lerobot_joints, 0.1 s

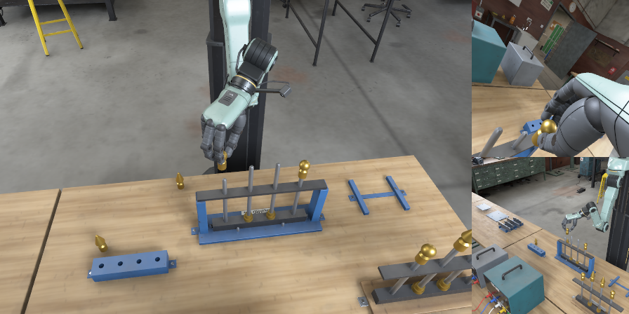R joints -19 13 135 -39 -102 29, 577 43 300, 29 -10 -95, 80 -53 29, 20, tips 19 33 148, 31 71 150, 8 73 150, -13 52 67. Torso joints 749. Camera 1143 149 881, -69 -9 -72, -13 99 1
{"j1.pos": -19.4, "j2.pos": 12.6, "j3.pos": 134.9, "j4.pos": -38.5, "j5.pos": -101.8, "j6.pos": 29.4, "grip.pos": 17, "thumb_x.pos": 19.5, "thumb_y.pos": 33.2, "thumb_z.pos": 148.4, "index_x.pos": 30.5, "index_y.pos": 71.2, "index_z.pos": 149.8, "middle_x.pos": 7.5, "middle_y.pos": 72.6, "middle_z.pos": 149.8, "ring_x.pos": -13.5, "ring_y.pos": 52.1, "ring_z.pos": 66.9, "t1.pos": 748.7}

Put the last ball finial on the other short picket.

{"j1.pos": -16.8, "j2.pos": 13.9, "j3.pos": 133.4, "j4.pos": -31.8, "j5.pos": -98.7, "j6.pos": 26.0, "grip.pos": 4, "thumb_x.pos": 20.0, "thumb_y.pos": 45.8, "thumb_z.pos": 145.3, "index_x.pos": 29.7, "index_y.pos": 66.5, "index_z.pos": 148.4, "middle_x.pos": 7.3, "middle_y.pos": 65.7, "middle_z.pos": 146.9, "ring_x.pos": -13.5, "ring_y.pos": 52.1, "ring_z.pos": 66.9, "t1.pos": 748.7}
